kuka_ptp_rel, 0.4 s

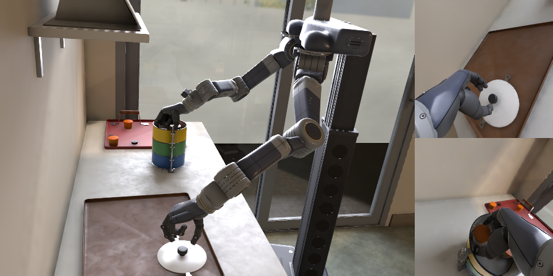R joints -9 50 -60 69 0 -78 99, 580 105 147, 23 31 -92, 89 -45 7, 35, tips 15 12 124, 15 81 125, 7 44 68, -10 42 60, -22 41 54. L joints 78 61 -59 31 86 -65 -73, 426 655 68, 0 0 -100, -98 18 0, 42, tips 15 -18 124, 24 -75 126, 6 -75 125, -9 -40 66, -21 -39 60. Torso joints 674. Base. Camera 353 1508 706, 4 -93 -37, -99 -7 9

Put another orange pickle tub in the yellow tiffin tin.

R: PTP_REL {A1 0.07, A2 0.28, A3 0.27, A4 0.64, A5 0.22, A6 -0.74, A7 -0.39}
R: GRIP(35.6)
R: SET_middle({middle_x 0.0, middle_y -0.7, middle_z 4.4})
R: SET_ring({ring_x 0.0, ring_y 0.9, ring_z 1.1})
R: SET_little({little_x -0.2, little_y -0.2, little_z 1.5})
L: PTP_REL {A1 0.57, A2 0.17, A3 -0.09, A4 1.26, A5 -0.36, A6 -0.51, A7 0.96}
